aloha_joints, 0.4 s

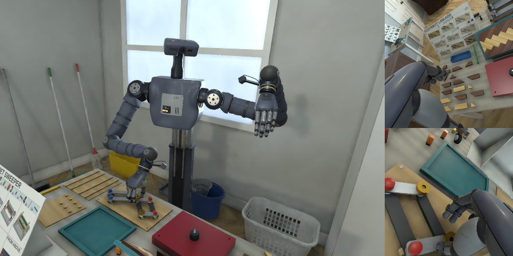R joints 26 20 -70 108 -5 -95 86, 421 -47 48, 0 0 -100, 95 -30 0, 37, tips 12 17 125, 23 70 125, 6 70 125, -10 40 66, -21 39 60. L joints 8 78 34 116 83 -99 19, 406 453 471, 0 0 -100, -100 0 0, 96, tips 15 12 123, 21 -106 124, 4 -106 125, -13 -107 122, -28 -104 102. Torso joints 784. Base. Camera 1260 415 718, -92 -24 -30, -27 96 6
[0.145, 1.365, 0.597, 2.022, 1.445, -1.727, 0.333, 1.00, 0.015, 0.012, 0.123, 0.021, -0.106, 0.124, 0.004, -0.106, 0.125, -0.013, -0.107, 0.122, -0.028, -0.104, 0.102, 0.459, 0.357, -1.229, 1.880, -0.090, -1.661, 1.502, 0.39, 0.012, 0.017, 0.125, 0.023, 0.070, 0.125, 0.006, 0.070, 0.125, -0.010, 0.040, 0.066, -0.021, 0.039, 0.060, 0.784, 0.000, 0.000, 0.000]

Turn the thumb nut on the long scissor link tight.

[0.147, 1.370, 0.595, 2.027, 1.448, -1.726, 0.341, 1.00, 0.015, 0.012, 0.123, 0.021, -0.106, 0.124, 0.004, -0.106, 0.125, -0.013, -0.107, 0.122, -0.028, -0.104, 0.102, 0.414, 0.400, -1.276, 1.975, -0.136, -1.706, 1.553, 0.32, 0.015, 0.024, 0.124, 0.023, 0.070, 0.125, 0.006, 0.070, 0.125, -0.010, 0.041, 0.065, -0.021, 0.039, 0.060, 0.784, 0.000, 0.000, 0.001]
